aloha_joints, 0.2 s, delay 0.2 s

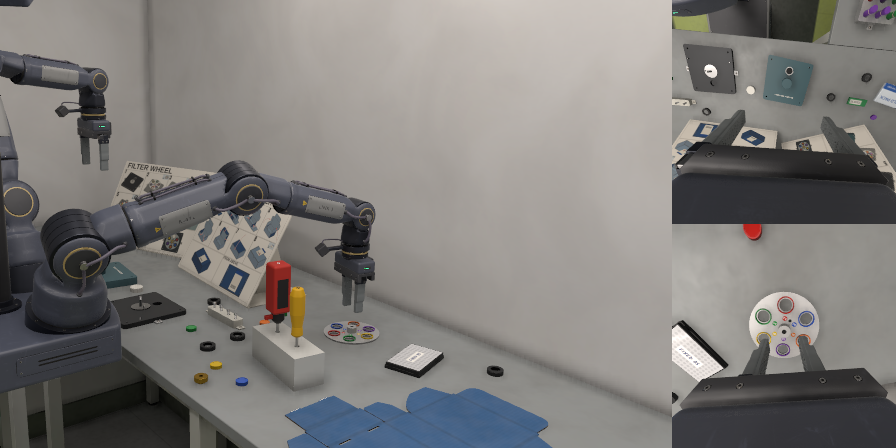R joints 9 69 -5 33 -16 74 4, 672 -329 76, 0 0 -100, 20 98 0, 42. L joints 8 -2 -7 95 -20 83 -13, 350 385 343, 0 0 -100, 0 100 0, 110. Torso joints 588. Base. Camera -410 -1443 651, 66 72 -24, 74 -67 4
[0.135, -0.041, -0.122, 1.653, -0.345, 1.445, -0.228, 1.00, 0.165, 1.205, -0.081, 0.580, -0.279, 1.298, 0.079, 0.38, 0.588, 0.000, 0.000, 0.000]

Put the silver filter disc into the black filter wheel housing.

[0.135, -0.040, -0.122, 1.652, -0.345, 1.445, -0.228, 1.00, 0.175, 1.239, -0.082, 0.576, -0.279, 1.267, 0.079, 0.38, 0.588, 0.000, 0.000, 0.001]
